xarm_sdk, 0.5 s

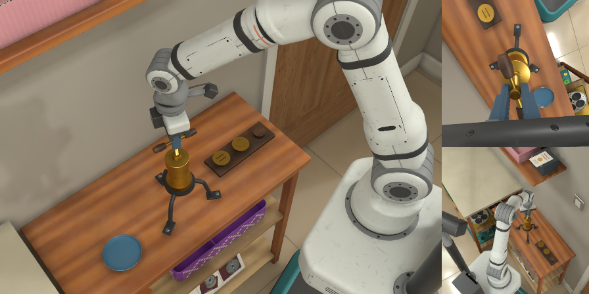R 525 149 276, 0 0 -100, -80 60 0, 15. Base. Camera 55 685 1221, 32 -49 -81, -84 -55 1
arm.set_servo_cartesian([524.6, 148.8, 276.5, -179.9, 0.2, -126.9])
arm.set_gripper_position(118)
base.move(0.0, 0.0, 0.0)

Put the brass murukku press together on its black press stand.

arm.set_servo_cartesian([523.1, 147.7, 274.2, -180.0, 0.0, -149.8])
arm.set_gripper_position(280)
base.move(-0.3, 0.0, 0.0)
